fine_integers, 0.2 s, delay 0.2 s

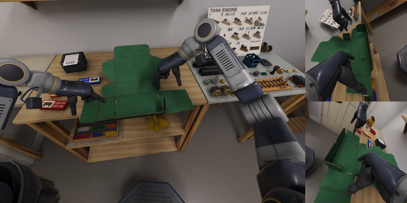R 526 -28 939, -1 0 -100, -1 100 0, 72, tips 15 -13 123, 15 106 124, 6 43 75, -10 40 66, -21 39 60. L 399 275 912, 1 0 -100, -56 83 0, 72, tips 15 13 123, 15 -106 124, 7 -44 74, -10 -40 66, -21 -39 59. Base. Camera 110 6 1311, 64 4 -77, 6 -100 0
52634,-2829,93930,182,-31320,16,7212,1546,-1257,12291,1545,10586,12365,599,4325,7463,-1017,4044,6602,-2132,3935,5953,39942,27489,91173,-9255,29969,-32,7227,1512,1274,12283,1483,-10553,12366,661,-4352,7408,-951,-4032,6585,-2127,-3904,5946,0,0,0

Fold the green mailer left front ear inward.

50362,5833,91778,3006,-31170,16,7210,1550,-1264,12312,1560,10525,12365,597,4326,7472,-1020,4046,6599,-2100,3935,5966,33339,31806,91501,-11238,29337,26,7228,1512,1219,12297,1493,-10502,12376,662,-4353,7418,-957,-3978,6510,-2100,-3868,5887,13,3,2
